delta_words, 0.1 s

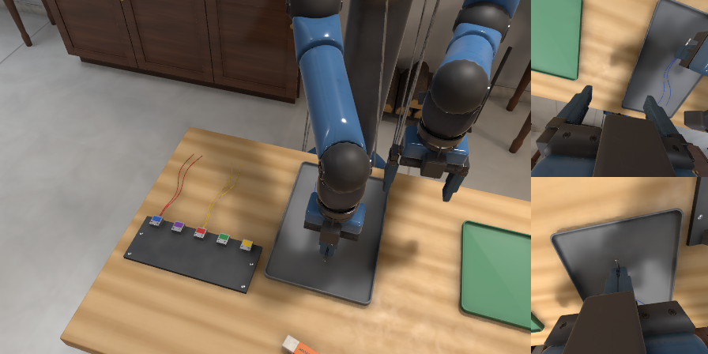R 116 711 429, 0 100 0, -96 0 29, 5. L 270 608 488, 0 100 0, -98 0 21, 94. Camera 743, 0 76 64, 100 0 0

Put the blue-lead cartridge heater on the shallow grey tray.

R down 5 close 5 L right 0
